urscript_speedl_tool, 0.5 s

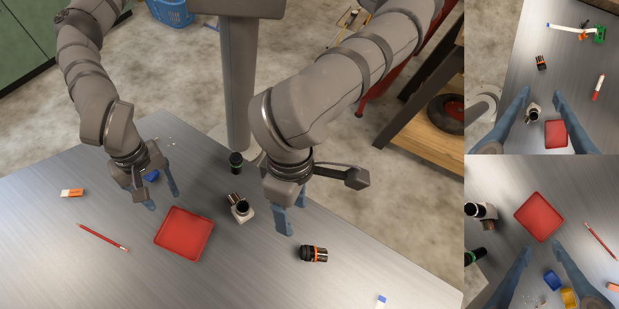R -187 557 206, 10 98 -15, -84 0 -54, 47. L 103 471 136, 17 97 -19, -52 -8 -85, 51. Camera 662, -2 87 50, 100 3 0

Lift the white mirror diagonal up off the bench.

speedl(in_tool([0.063, -0.171, 0.017, 0.00, 0.00, 0.00]), a=5) # right
rq_move(159) # right
speedl(in_tool([0.119, 0.005, 0.182, 0.04, 0.09, -0.58]), a=5) # left
rq_move(150) # left
